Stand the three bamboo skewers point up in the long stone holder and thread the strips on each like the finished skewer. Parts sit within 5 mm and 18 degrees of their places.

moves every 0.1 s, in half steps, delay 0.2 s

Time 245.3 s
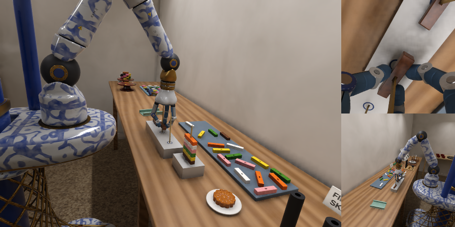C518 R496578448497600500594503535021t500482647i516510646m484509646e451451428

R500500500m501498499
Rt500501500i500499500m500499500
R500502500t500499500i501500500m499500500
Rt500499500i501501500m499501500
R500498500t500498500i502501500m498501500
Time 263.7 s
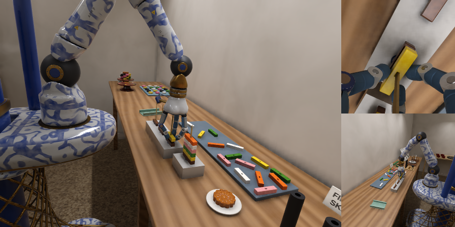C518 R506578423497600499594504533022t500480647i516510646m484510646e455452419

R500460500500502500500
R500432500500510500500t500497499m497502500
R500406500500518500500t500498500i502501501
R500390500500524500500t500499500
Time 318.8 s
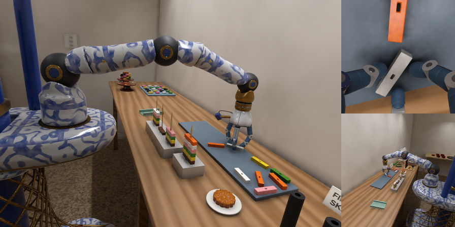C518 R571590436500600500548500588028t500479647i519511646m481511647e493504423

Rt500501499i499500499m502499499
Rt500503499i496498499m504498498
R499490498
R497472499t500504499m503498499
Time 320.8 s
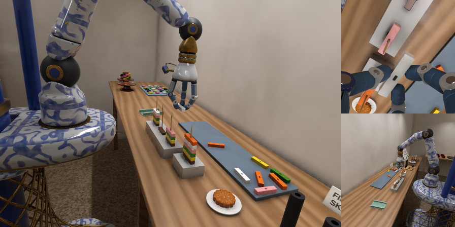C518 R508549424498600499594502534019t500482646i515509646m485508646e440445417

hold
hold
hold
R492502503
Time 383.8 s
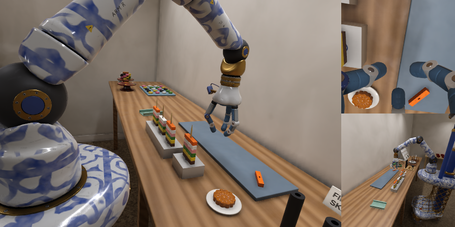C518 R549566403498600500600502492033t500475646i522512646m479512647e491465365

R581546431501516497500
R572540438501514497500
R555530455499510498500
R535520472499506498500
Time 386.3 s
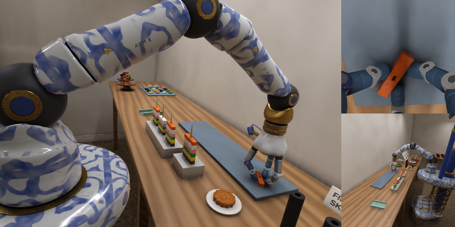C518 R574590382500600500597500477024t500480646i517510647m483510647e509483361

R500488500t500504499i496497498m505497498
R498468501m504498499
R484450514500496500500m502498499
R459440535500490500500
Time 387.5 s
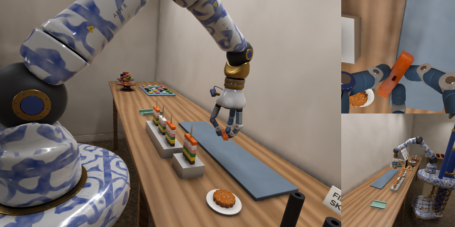C518 R543561409500600500600500500019t500481647i515509645m486509645e485461366

R415452574501480502500
R413462575501480502500
R410474578501482502500
R409486581501482502500
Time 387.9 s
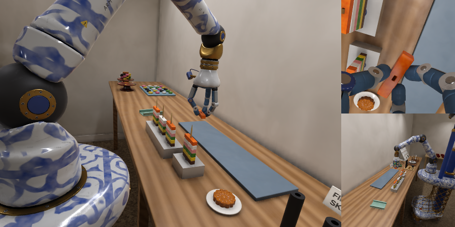C518 R522550427499600500599501517019t500481647i515509645m486509645e475457369

R410494578499482503500
R417498574499482503500
R433500558501486502500
R452502541503490501500
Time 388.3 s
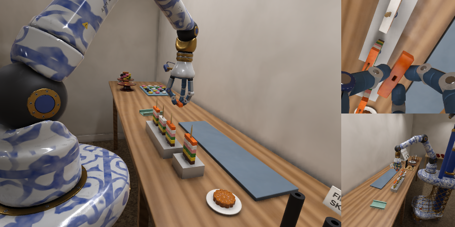C518 R503549443498600498595502530019t500481647i515509645m486509645e469458375

R474500523
R490500509
R498500501m502498499
hold
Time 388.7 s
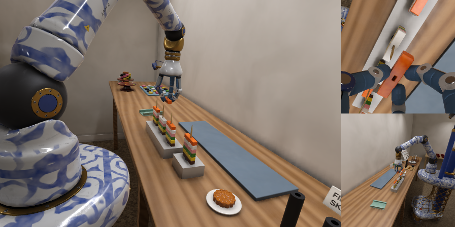C518 R498549447498600499595502533019t500481647i515509645m486509645e467459378

hold
R494500502502498506500
R488500502504498511500
R488504502504498511500
R490506501503498509500
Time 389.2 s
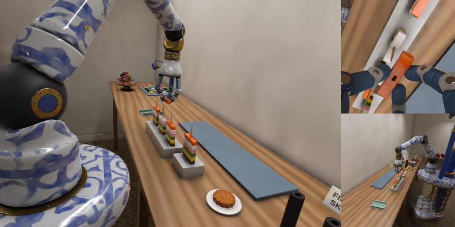C518 R497549448495600500594505533019t500481647i515509645m486509645e468459377

R494510500
R497514499
R500516500
R500520500
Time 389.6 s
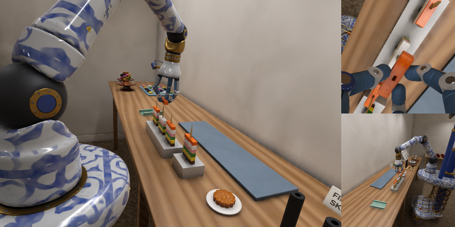C518 R495551448489599502593509534019t500481647i515509645m486509645e469460377

R502538499
R502554499
R502556499
R502544499
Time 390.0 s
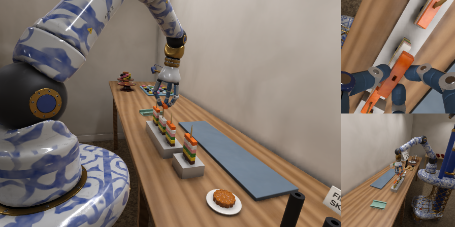C518 R495560448489599502593509534019t500481647i515509645m486509645e471462380

R501526497
hold
R500500500
hold
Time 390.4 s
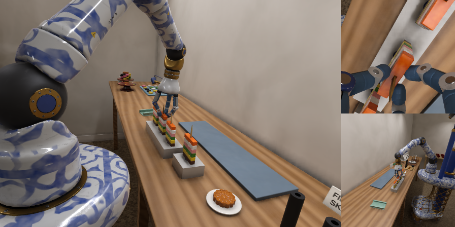C518 R496566448489599502593509534019t500481647i515509645m486509645e472464381

hold
Rt500502499i499499500m501499500
R500500500t500492500i508504501m492504501
R500502500t500482500i519510501m481510501
Rt500477500i523513501m476513501
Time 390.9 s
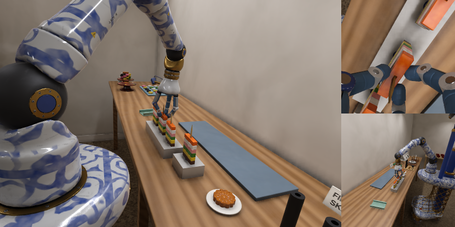C518 R496566448489599502593509534019t500481647i515509646m486509646e472464382

R500498500t500481499i518510500
R500490500t500490500
R500474500t500496500
R499456498
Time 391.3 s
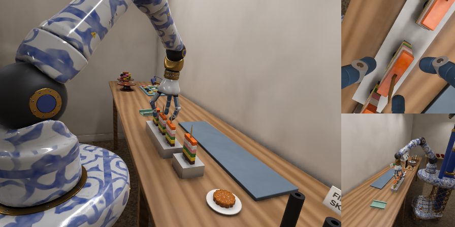C518 R496566448489599502593509534070t500456646i537522647m463522647e472464381

R499428496
R494408489
R481410462
R467428433
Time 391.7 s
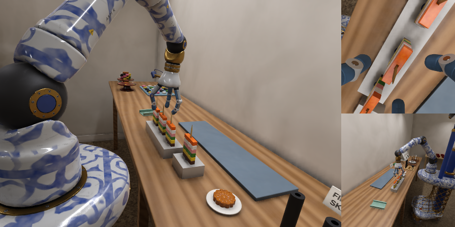C518 R495554447490599502593509534073t500455647i539522646m462522647e469459376

R460444418
R462460418
R470472434
R479482454
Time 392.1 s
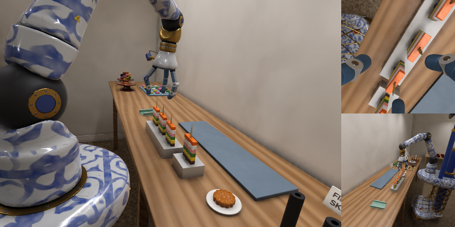C518 R489539433490599503593508535073t500455647i539522646m462522647e460448361

R489492478
hold
hold
hold
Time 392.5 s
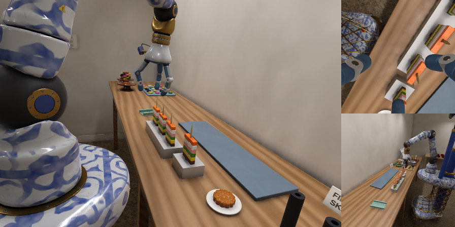C518 R485536425490599502593509534073t500455647i539522646m462522647e456445355

hold
hold
hold
hold
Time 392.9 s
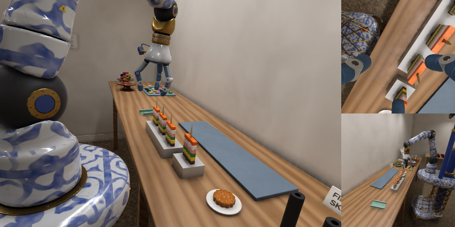C518 R485536425489599502593509534073t500455647i539522646m462522647e457445356

hold
hold
hold
hold
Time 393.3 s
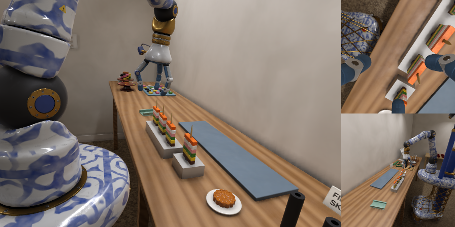C518 R485536425489599502593509534073t500455647i539522646m462522647e457445356

hold
hold
hold
hold
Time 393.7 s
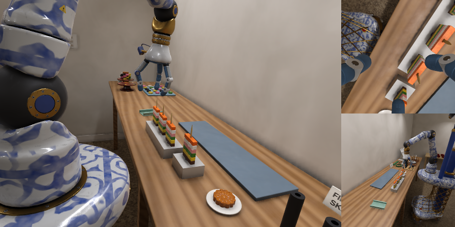C518 R485536425489599502593509534073t500455647i539522646m462522647e457445356

done
